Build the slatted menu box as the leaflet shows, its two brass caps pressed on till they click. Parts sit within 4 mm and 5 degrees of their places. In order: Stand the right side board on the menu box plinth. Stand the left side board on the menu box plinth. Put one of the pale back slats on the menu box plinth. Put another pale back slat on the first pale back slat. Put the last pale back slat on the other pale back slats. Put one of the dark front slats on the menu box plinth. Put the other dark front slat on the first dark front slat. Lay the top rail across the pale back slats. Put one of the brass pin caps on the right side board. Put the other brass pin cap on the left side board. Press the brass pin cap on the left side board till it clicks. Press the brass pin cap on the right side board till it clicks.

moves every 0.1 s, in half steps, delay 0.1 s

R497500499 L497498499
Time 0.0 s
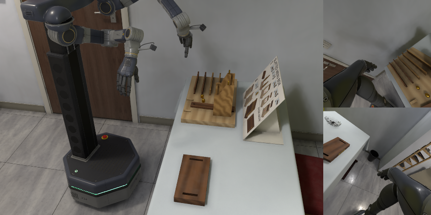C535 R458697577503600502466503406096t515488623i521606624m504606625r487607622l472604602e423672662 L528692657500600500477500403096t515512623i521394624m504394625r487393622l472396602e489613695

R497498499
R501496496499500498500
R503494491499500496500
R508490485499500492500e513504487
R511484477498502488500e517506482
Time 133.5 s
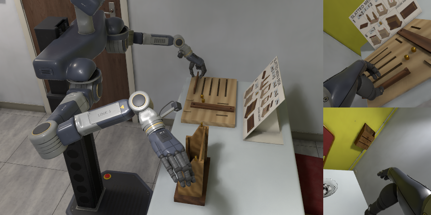C535 R506673418521591464547458422096t515488623i521606624m504606625r487607622l472604602e408658441 L543743678500600500402500520028t515475625i523431625m506432625r490460566l478461560e441683689

L498508500t500494500i500505500m500505500
L496518500
L496534500t500494500i500505500m500505500
L496544500t500495500i500505500m500505500
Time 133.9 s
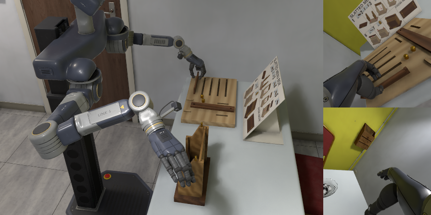C535 R506673418521591464547458422096t515488623i521606624m504606625r487607622l472604602e408658441 L543746678500600500402500520018t515470625i523436626m506436625r490460566l478461560e441686688

L498538500t500495500i500505500m500505500
L498524500t500495500i500506500m501505500
L498512500t500495500i500506500m501505500
Lt500495500i500506500m500505500
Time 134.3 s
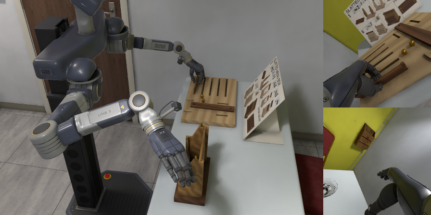C535 R506673418521591464547458422096t515488623i521606624m504606625r487607622l472604602e408658441 L543753678500600500402500520007t515464625i523442626m506442625r490460566l478461560e441689687

Lt500499500i500503500m500501500
Lt501492497i499503498m499503498r500500499l500500499
Lt502485494i499506497m499505497r500500497l501500497
Lt502481492i498508496m499508496
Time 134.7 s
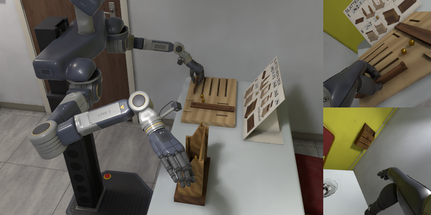C535 R506673418521591464547458422096t515488623i521606624m504606625r487607622l472604602e408658441 L543754678500600500402500520004t515463625i524444626m506444625r490460565l478461559e441689687

Lr500500497l501499497
Lt502483494i498509497r500500497l501500497
Ll500500498
Lr500500497l500500498
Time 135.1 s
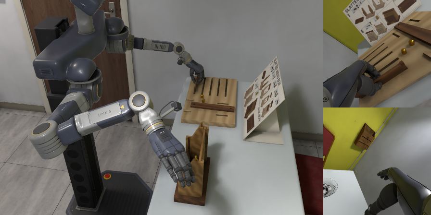C535 R506673418521591464547458422096t515488623i521606624m504606625r487607622l472604602e408658441 L543754678500600500402500520003t515462624i523444626m506444625r490460561l479461555e441689687

L498496500
L498486500t502483494r500499497l500499498e501488506
L498474498e499482508
L498462496e499480508
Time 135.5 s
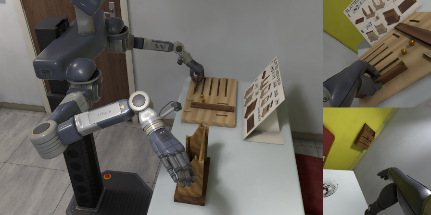C535 R506673418521591464547458422096t515488623i521606624m504606625r487607622l472604602e408658441 L543752678500600500402500520003t515462624i523444626m506444625r490460558l479460553e441687688

L497452490r500499499l500499499e497478508
L495452466e495472510
L491458441
L487460417r499499499l500499499
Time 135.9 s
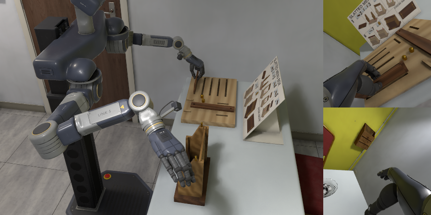C535 R506673418521591464547458422096t515488623i521606624m504606625r487607622l472604602e408658441 L542742673500600500402500520003t515462624i523444626m506444625r490459557l478459552e440682690

L486458405
L485458401
L485460399e524484504
L485462399500500500500e532486503
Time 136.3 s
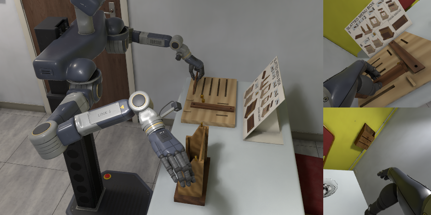C535 R506673418521591464547458422096t515488623i521606624m504606625r487607622l472604602e408658441 L539734653500600500402500520003t515462624i523444626m506444625r490458556l478458551e443679690

L485462399e544494498
L485462399500500500500e558496493
L483464399502500500500e567494490
L483464399e575496485
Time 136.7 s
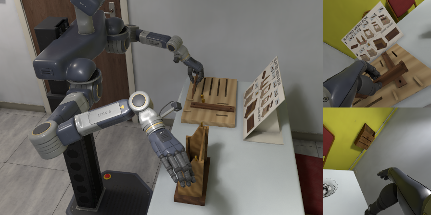C535 R506673418521591464547458422096t515488623i521606624m504606625r487607622l472604602e408658441 L536725630501600501402500520003t515462624i523444626m506444625r490458556l478458551e455678689

L485464399e588490476
L485466399e596490468
L485466399e600490455
L483466397500500500500e605484443
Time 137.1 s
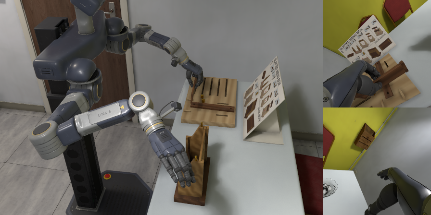C535 R506673417521591464547458422096t515488623i521606624m504606625r487607622l472604602e408658441 L533718608501600502402500520003t515462624i523444626m506444625r490458556l478458551e475676682

L483466397e605480433
L485468399e600478421
L485468399e593478412
L485468397t501484494i498510496r500499499e585476398
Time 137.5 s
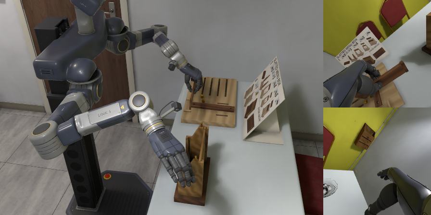C535 R506673417521591464547458422096t515488623i521606624m504606625r487607622l472604602e408658441 L529711585501600502402500520003t515462624i523444626m506444625r490458556l478458551e496671665

L483468397e573476395
L483470399502500500500e563478390
L483472397e552476383
L483474397e538478384
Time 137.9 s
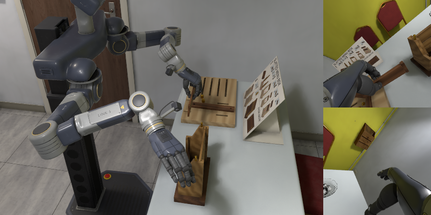C535 R506673417521591464547458422096t515488623i521606624m504606625r487607622l472604602e407658441 L526704563501600503402500520003t514462624i523444625m506444625r490457556l478458551e510666640

L483472397500502498500e526476389
L483476397e517474390
L483480397e507478391
L485480397
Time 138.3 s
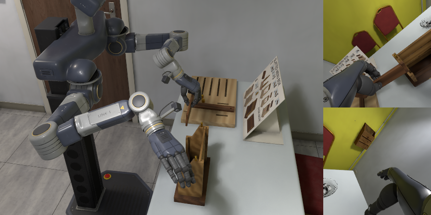C535 R506673417521591464547458422096t515488623i521606624m504606625r487607622l472604602e408658441 L523699539501600503402500521003t514462624i523444625m506444625r490457556l478458551e514660616

L483486397
L483494397
L485500397500500498500e473492398
Re502502500 L485516401e466496405
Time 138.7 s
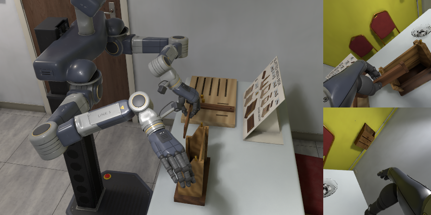C535 R506673417521591464547458422096t515488623i521606624m504606625r487607622l472604602e407657441 L519697516501600504402500521003t514462624i523444625m506444625r490457556l478458551e510658592

L484534409e462506415
L488552433e469522438
L494558458e479530464
L499550484e491524485
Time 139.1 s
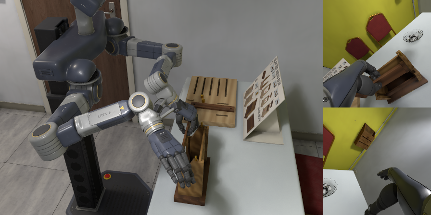C535 R506673417521591464547458422096t515488623i521606624m504606625r487607622l472604602e408658441 L516706498502600505402501520003t514462624i523444625m506444625r490457556l478458551e503662578

L498532498
L498514502
hold
hold
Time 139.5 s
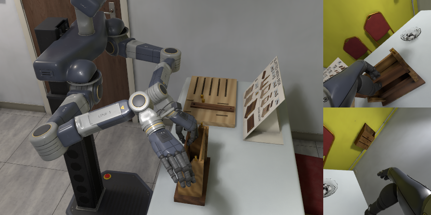C535 R506673417521591464547458422096t515488623i521606624m504606625r487607622l472604602e408658441 L516712496502600504402501521003t514462624i523444625m506444625r490457556l478458551e502664578

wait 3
L498498504
hold
L498498504
hold
hold
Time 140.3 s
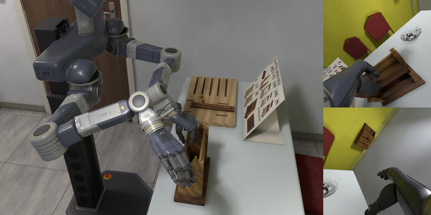C535 R506673417521591464547458422096t515488623i521606624m504606625r487607622l472604602e408659441 L516712497502600504402501521003t514462624i523444625m506444625r490457556l478458551e503664578

hold
L496500502502498498500
L496502502502498496500
L496502502499498494500
L496502502499498494500
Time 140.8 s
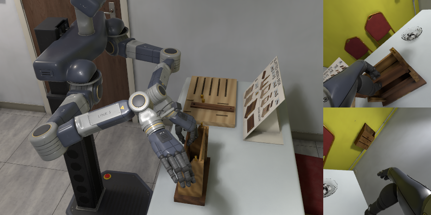C535 R506673417521591464547458422096t515488623i521606624m504606625r487607622l472604602e408659441 L516713497504600504402503519003t514462624i523444625m506444625r490457556l478458551e502664578

L496506502
L498508502
L498508502m500509495
L498508500502500498500
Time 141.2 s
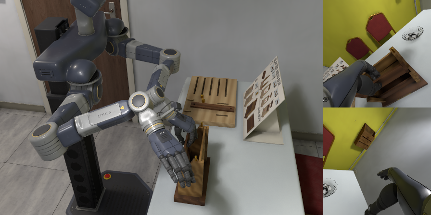C535 R506673417521591464547458422096t515488623i521606624m504606625r487607622l472604602e408659441 L516714496506600505402505519003t514462624i523444625m506444625r490457556l478458551e502665577

L498506498
L496504496
hold
L498500500
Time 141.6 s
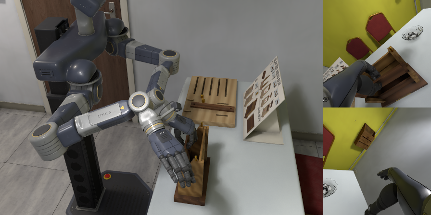C535 R506673417521591464547458422096t515488623i521606624m504606625r487607622l472604602e408659441 L516716496507600506402505519003t514462624i523445625m507444625r490457556l478458551e501665576

hold
hold
L498498502498500502500
L500500502494500503500
L500504502494500503500
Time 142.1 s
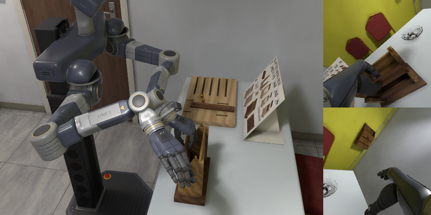C535 R506673417521591464547458422096t515488623i521606624m504606625r487607622l472604602e408659441 L516716495506600504402505519003t514462624i523445625m507444625r490457556l478458551e501666576

L498506504494500503500
L499506508494500501500
L499506510494500501500
L499504508
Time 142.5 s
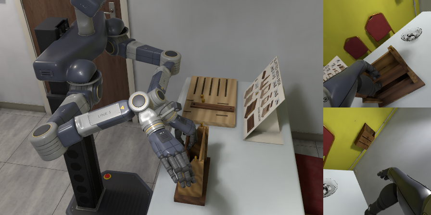C535 R506673417521591464547458422096t515488623i521606624m504606625r487607622l472604602e408659441 L516718496504600500402504519003t514462624i523445625m507444625r490457556l478458551e503668579

L498500504498500500500
hold
hold
L498506502
L500516502
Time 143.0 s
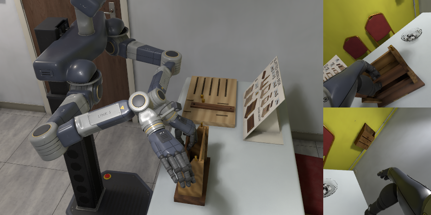C535 R506673417521591464547458422096t515488623i521606624m504606625r487607622l472604602e408659441 L516718496504600499402504519003t514462624i523445625m507444625r490457556l478458551e503668580

L500532502
L498542504e496518498
L498544504e496516500
L498538502498500498500
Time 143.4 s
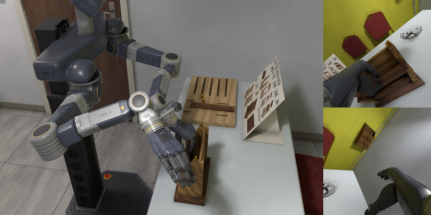C535 R506673417521591464547458422096t515488623i521606624m504606625r487607622l472604602e408658441 L516726496504600499402504518003t514462624i523445625m507444625r490457556l478458551e502672580

L498528502
L498516502
L498508502
hold
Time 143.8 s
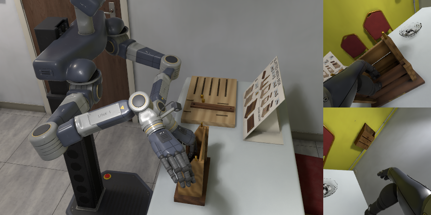C535 R506673417521591464547458422096t515488623i521606624m504606625r487607622l472604602e408658441 L516732496505600498402505518003t514462624i523445625m507444625r490457556l478458551e502674580

hold
Lt501488496i499507498m499506498
Lt500496499i500502499m500502499
Lt500501500i500499500m500499500
Lt500502500i500498500m500498500
Lt500503500i499497500m500497500
Lt500504500i500496500m500496500
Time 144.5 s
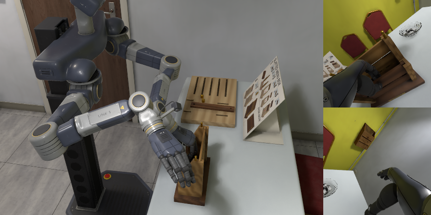C535 R506673417521591464547458422096t515488623i521606624m504606625r487607622l472604602e408658441 L516732496505600498402505518008t514465625i523442626m506442625r490457556l478458551e502674580

Lt500510500i500490500m500490500r500502504l501502503
Lr500501504l500501503
Lt501506500r500502507l500501504
Ll500501502
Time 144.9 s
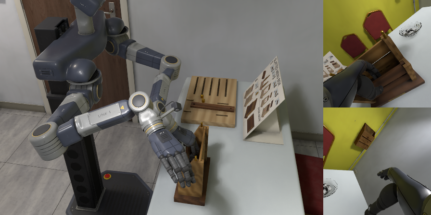C535 R506673417521591464547458422096t515488623i521606624m504606625r487607622l472604602e408658441 L516732496505600498402505518026t514474625i523433626m506432625r490459560l478459554e502674580

Lr500500504l501502504
Lr500500502
Lr500500502l501501503
Lr500500502
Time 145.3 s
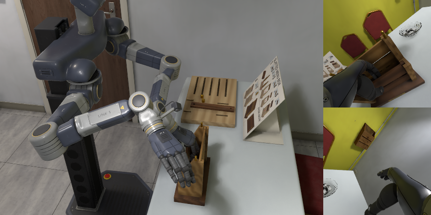C535 R506673417521591464547458422096t515488623i521606624m504606625r487607622l472604602e408658441 L516732496505600498402505518028t515475625i523432626m506432625r490459566l479461559e502674580

hold
Lr500500501l500499501
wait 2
L498486502t500508500i500492500m500492500
L498472504t500516500i500483500m500484500
L498450504t500517500i500482500m500483500
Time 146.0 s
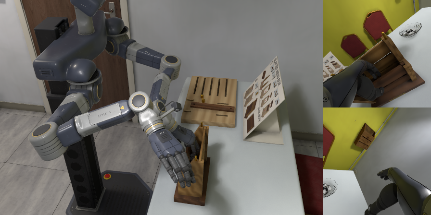C535 R506673417521591464547458422096t515488623i521606624m504606625r487607622l472604602e408658441 L516729496505600498402505518043t515482625i523424626m507424625r490460566l479461560e502673580

L498432502e506464499
L500418502m500494500e503458494
L501412506e504456496
L504406518500506500500t500501500e511456513
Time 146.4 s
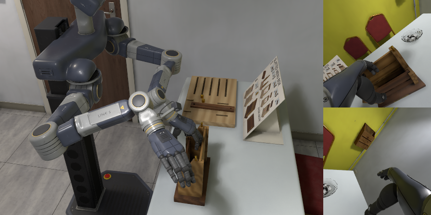C535 R506673417521591464547458422096t515488623i521606624m504606625r487607622l472604602e408658441 L516712497505600498402505518065t515493625i523413626m507412625r490460566l479461560e504665580

L509406535500514500500
L518424563502522502500e534466571
L525450584502530502500m500501500e537480603
L532472596500536500500e535496623
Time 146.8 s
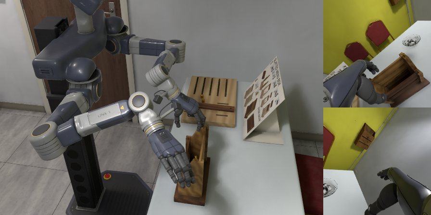C535 R506673417522591464547458422096t515488623i521606624m504606625r487607622l472604602e408658441 L520696509504600498406505534066t515494625i523413626m507412625r490460566l479461560e511658595

L533492600500538500500
L531506600502538502500
L531514600502538502500
L531522600502536502500e485536628
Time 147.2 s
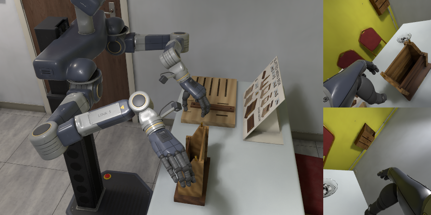C535 R506673417521591464547458422096t515488623i521606624m504606625r487607622l472604602e408658441 L528696530503600498420504559066t515494625i523413626m507413625r490460566l479461560e514663624

L533526600500536500500e473534623
L533530600500538500500e463538610
L533532600502538502500e456542598
L533532600502538502500e451542587
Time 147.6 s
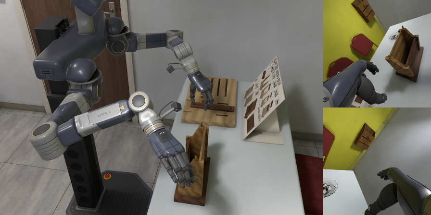C535 R506673417521591464547458422096t515488623i521606624m504606625r487607622l472604602e408658441 L536703551502600498439503579066t515494625i523413626m507413625r490460566l479461560e506671649

L533536600502536500500e452540568
L531538598502536500500e453540556
L531540598500538500500e457536542
L533542598500538500500e463534531
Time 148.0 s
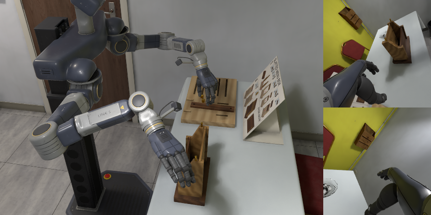C535 R506673417521591464547458422096t515488623i521606624m504606625r487607622l472604602e408658441 L543711573501600498463503593066t515494625i523413626m507413625r490460566l479461560e496680663

L532542596502536500500e473526518
L530544594502536500500e483518510
L530546594502536500500e492512503
L528550592502536500500e500510496
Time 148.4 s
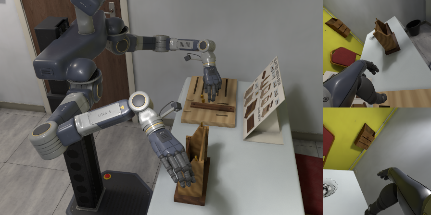C535 R506673417521591464547458422096t515488623i521606624m504606625r487607622l472604602e408658441 L551721593500600498490502599066t515494625i523413626m507413625r490460566l479461560e491685666

L530552590502536500500e509504489
L528556588502534500500e517500482
L527558582502532500500e522496476
L522560566502526500500e522498472
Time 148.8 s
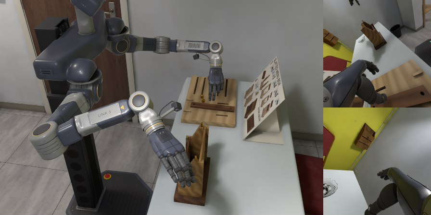C535 R506673417521591464547458422096t515488623i521606624m504606625r487607622l472604602e408658441 L557734612499600498515502599066t515494625i523413626m507413625r490460566l479461560e493685663

L514558549502520498500e522502472
L507546530502512498500
L501530514
L500514504
